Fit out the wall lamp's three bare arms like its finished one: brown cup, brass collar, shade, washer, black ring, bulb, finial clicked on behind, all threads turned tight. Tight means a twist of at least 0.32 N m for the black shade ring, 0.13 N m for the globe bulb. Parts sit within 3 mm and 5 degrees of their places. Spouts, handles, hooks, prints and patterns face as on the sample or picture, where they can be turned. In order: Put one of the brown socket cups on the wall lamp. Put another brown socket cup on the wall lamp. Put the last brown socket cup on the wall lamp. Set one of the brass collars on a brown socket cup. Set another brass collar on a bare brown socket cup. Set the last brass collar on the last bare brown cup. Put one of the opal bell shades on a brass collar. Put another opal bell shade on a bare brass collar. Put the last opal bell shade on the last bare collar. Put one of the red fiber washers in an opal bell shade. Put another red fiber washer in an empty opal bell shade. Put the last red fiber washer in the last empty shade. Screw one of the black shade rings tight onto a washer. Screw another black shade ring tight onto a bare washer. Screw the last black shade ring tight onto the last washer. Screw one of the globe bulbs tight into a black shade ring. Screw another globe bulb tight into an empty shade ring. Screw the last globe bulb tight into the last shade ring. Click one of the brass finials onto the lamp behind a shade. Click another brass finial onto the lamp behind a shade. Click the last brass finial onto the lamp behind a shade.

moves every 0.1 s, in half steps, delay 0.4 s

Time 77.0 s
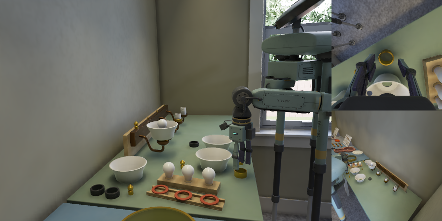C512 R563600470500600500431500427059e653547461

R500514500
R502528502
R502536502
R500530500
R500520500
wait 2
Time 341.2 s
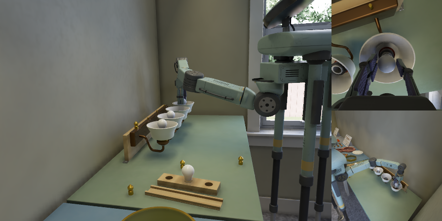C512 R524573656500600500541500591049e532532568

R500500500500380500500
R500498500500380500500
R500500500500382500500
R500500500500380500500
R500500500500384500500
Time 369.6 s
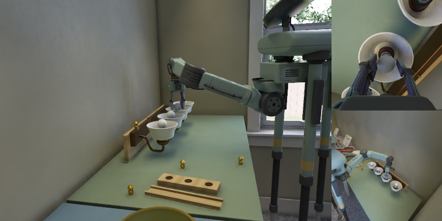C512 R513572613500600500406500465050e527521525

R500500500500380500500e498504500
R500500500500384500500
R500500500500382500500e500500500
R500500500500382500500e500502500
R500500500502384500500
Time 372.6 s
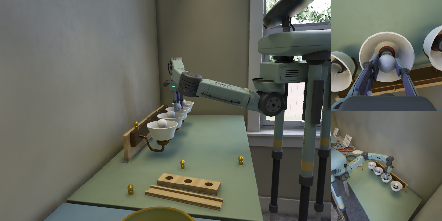C512 R513573614499600500444500417039e523532526

R498500498500620500500
R498500498498618500500e500498498
R498500498498618500500e505486497
R497500497498616500500
R497500497500620500500e500498498
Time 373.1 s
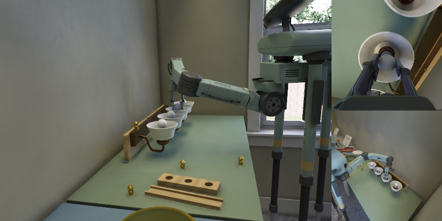C512 R513573614499600500400499507039e523531526

R497500497500616500500e502490498
R496500499500616500500
R496500499500618500500e498508502
R496500499500618500500e502492500
R498500500500618502500
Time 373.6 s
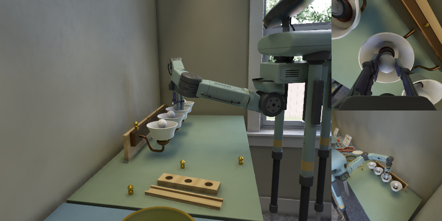C512 R513573614500600500457500590039e523532526

R498500500500616502497
R498500500500618500496
R498502500500612500509
R498500500500574500500
hold
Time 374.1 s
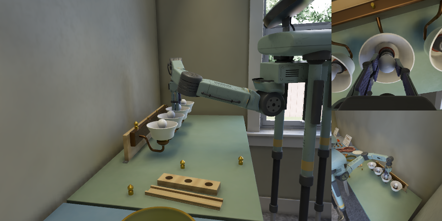C512 R513573614500600500556500583039e523531526

R498500500500504500500
hold
hold
hold
R498500500500498500511
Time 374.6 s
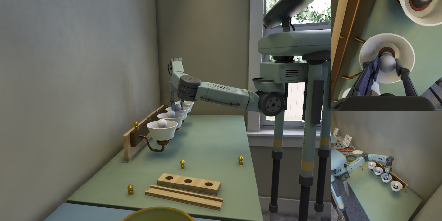C512 R513573614500600500597500524039e522536527

hold
hold
R500500500500500500500
hold
hold
R500500500500474500500
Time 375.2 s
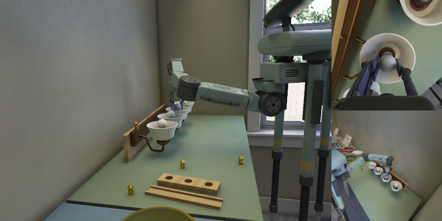C512 R513573613500600500597500524046e522536527

R500500500500430500500
R500500500500398500500
R500500500500384500500
R500500500500382500500
R500500500500382500500
R500500500500382500500
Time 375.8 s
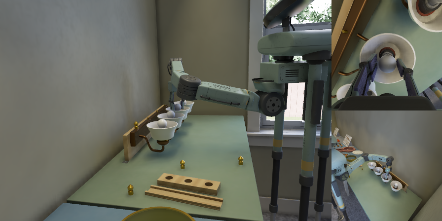C512 R513573613500600500590500544050e522534527

R500500500502382500500
R500500500502382500500
R500500500500380500500
R500498500500380500500
R500500500500382500500e504490499
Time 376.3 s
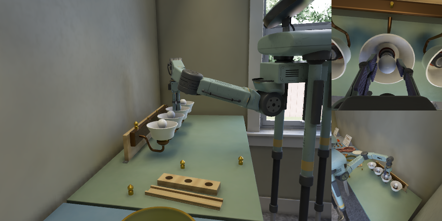C512 R513573613500600499508501600050e524528526

R500500498500384500500
R500502500500382500500e498506500
R500500500500382500500e498502500
R502500502500384500500e498504500
R500500500500382500500e500502500
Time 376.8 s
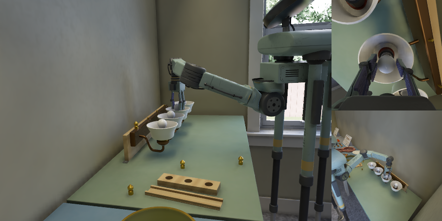C512 R513573613500600500418500557050e526522525

R500500500500380500500
R498500500500380500500e500500500
R500498500500380502500e500498500
R502500500500382500500e498504500
R500500500500384500500e498504500
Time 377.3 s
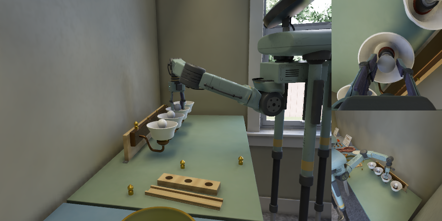C512 R513573614500600500409500458050e526522525

R500500500500380500500e500498500
R500500500500380500500e498506500
R500500500500382500500
R500500500500382500500e502498500
R500500500500382500500e498502500
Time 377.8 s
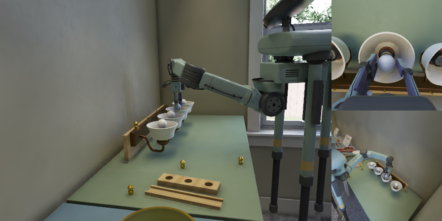C512 R513573613500600500491500400050e526522525

R502500500500384500500
R500500500500406500500
R500500500500450500500
hold
hold
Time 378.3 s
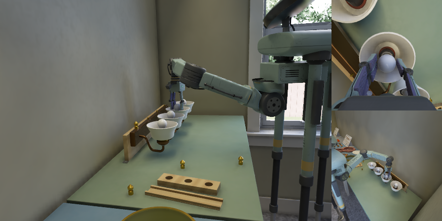C512 R513573613500600500581500442050e526522525

R500500500500502500485
hold
hold
hold
hold
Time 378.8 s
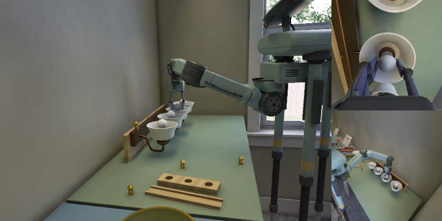C512 R513573613500600500598500482050e527519525

hold
R498500500500524502500
R498500500500568500500e490524500
R498500502500604500500
R498500502500618500500
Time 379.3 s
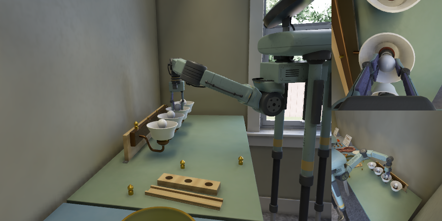C512 R513573613500600500598500481040e527519525

R498500500500620500500
R498500500500620500500
R498500500500618500500
R500500500500618500500e489536504
R500500500500620500500
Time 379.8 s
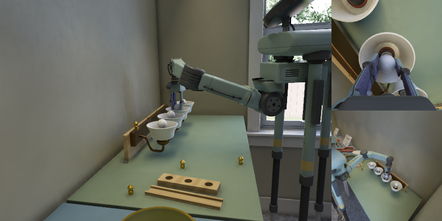C512 R513573613500600499570499428039e525524525

R500500500500618500500e500502500
R500500500500616500500
R500500500500618500500
R500500500498620500500e500498500
R500500498498618500500e502490498
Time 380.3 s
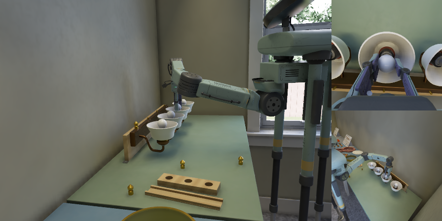C512 R513573614499600500471500404039e523532526

R500500498498618500500
R498500498498618500500e502496500
R498500498498618500500e502492498
R498500498500618500500
R498500498498620500500e498508500
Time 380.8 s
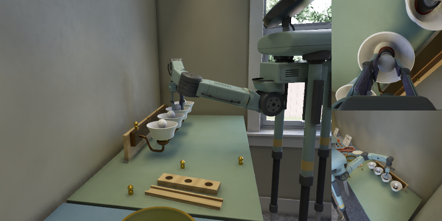C512 R513573614500600500403500476039e523531526

R498500498498620500500e502494500
R498500498500618500500
R498500498500618502500
R497500497498618502500e502494500
R497500497498616502500
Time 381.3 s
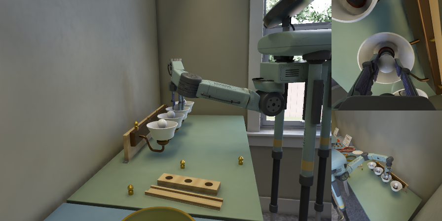C512 R513574614500600500431500572039e523532526

R497500497500618502500e500500500
R497500497500618502500e502492498
R496500499500616502500
R496500499500618502500
R496500499500594502500
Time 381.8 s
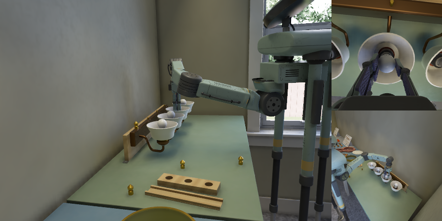C512 R513574614500600500527500596039e523532526

R496500499500548502500
R496500499500514502500
hold
hold
R496500499500500502510
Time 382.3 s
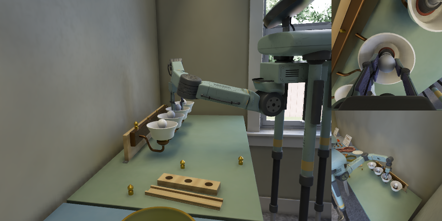C512 R513574613500600500595500530039e522534526

hold
hold
hold
R502500500500474500500
R502500500500432500500e505482495
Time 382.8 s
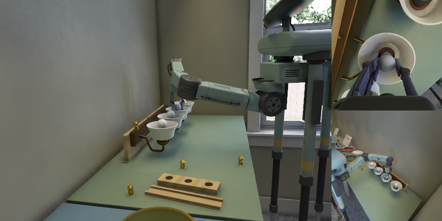C512 R513574613500600500597500524042e522535526

R500500500500398500500
R500500500500388500500
R500500500500386500500
R500500500500384500500
R500498500502384500500
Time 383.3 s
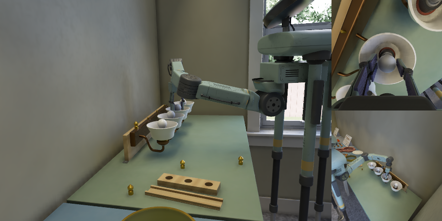C512 R513574613500600500590500543049e523533526

R498500500502386500500
R500500500500386500500e513466497
R500500502500386500500e506484501
R500498500500386500500e502496500
R500500500502386500500
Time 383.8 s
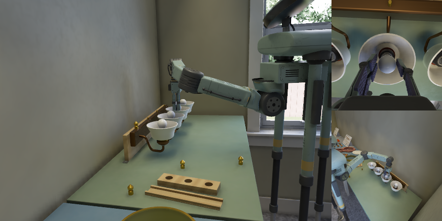C512 R513574613500600500511500599049e525526525

R500500500500386500500e500502500
R502500500500384500500
R500502500500410500500
R498500500500452500500
R500498500
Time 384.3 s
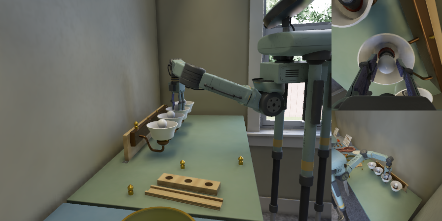C512 R513574613500600500422500563049e526522525

hold
R500500500500502500486
hold
hold
hold
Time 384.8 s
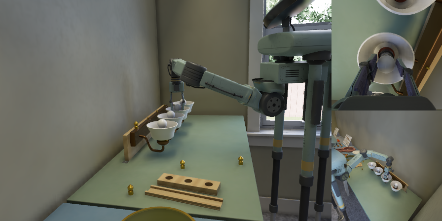C512 R513574613500600500400500505050e527520525

hold
hold
R498502500500524500496
R498502500500568500500
R498502500500602500500
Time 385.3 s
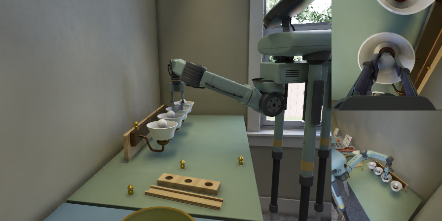C512 R513574614500600500400500506038e527521525

R498502500500616500500
R498502500500618500500
R498502500500620500500
R498502500500594500500
R500502500500556500500
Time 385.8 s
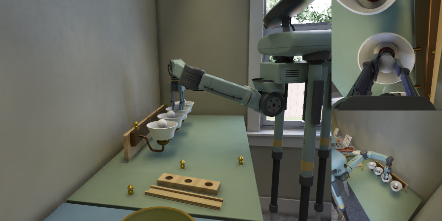C512 R513574614500600500415500553038e526524525

hold
hold
hold
R500502498500508500513
hold
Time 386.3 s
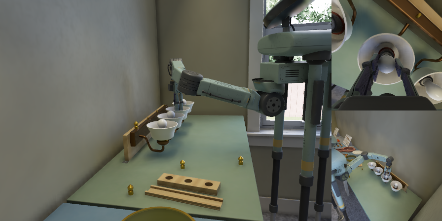C512 R513574614500600500469500595040e524530525

hold
R500500500500502500500
hold
hold
hold
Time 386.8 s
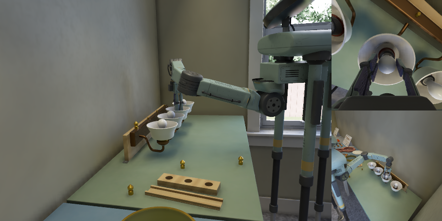C512 R513574613500600500472500596051e524530525

hold
R500486500
R500470500
R500442492
R500426480
R500436445500502500500
R499460412500502500479
R497484391500502500500
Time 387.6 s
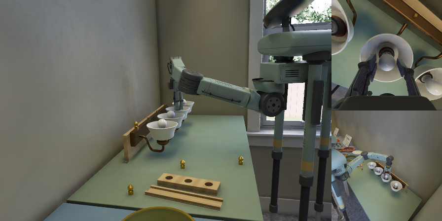C512 R513570613500600500473500596053e524529525

R496496389498504500500
R498504387
R498504387e541494396
R499504385500502498500e550492396
R498502387500504500500e550504403
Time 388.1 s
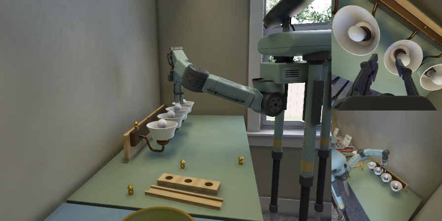C512 R513559595499600501474499597042e527524512

R497504385498504500500e558502406
R497504385498504500500e569492411
R499502385e567502419
R500502389498502498500e569502427
R496504387498502498500e577496431
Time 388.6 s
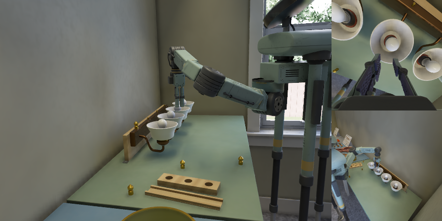C512 R512559566499600501477499597032e537525486

R496502387498504500500e575502437
R498506387e578504442
R498514387498504500500e581502448
R498524389e574512453
R497534393500502500500e573514459
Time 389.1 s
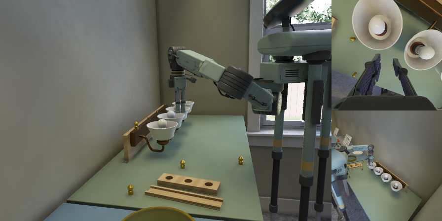C512 R512560537500600500479500598032e556525465

R497550403500502500500e569512466
R497564409e560520470
R500582426498502500500e543544471
R500592445e528554475
R498596463e521552480
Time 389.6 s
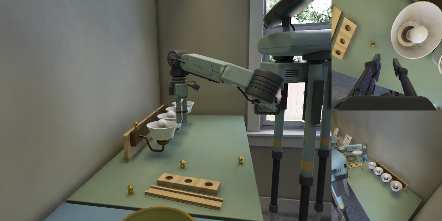C512 R511566509500600501482499598032e575528452

R499590477
R500568490
R500542498
R500518500
R500508500
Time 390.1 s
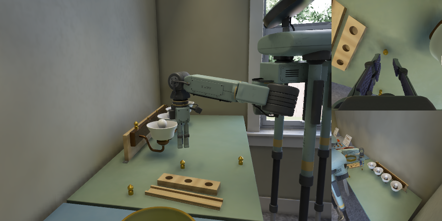C512 R511588493500600500483500599032e586538445

hold
hold
hold
hold
hold
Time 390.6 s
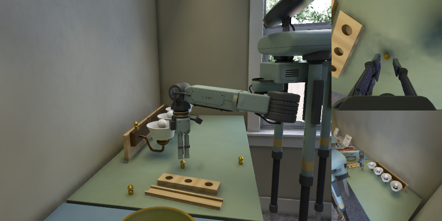C512 R511596492500600500483500599032e586543444

R500510502
R498524502500502500500
R498540502
R500548500
R500542500
R500530500
R500516500
hold
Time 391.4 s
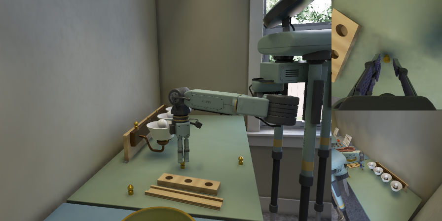C512 R511602493500600500484500599032e586545443

hold
R500498500500500500479
hold
hold
hold
hold
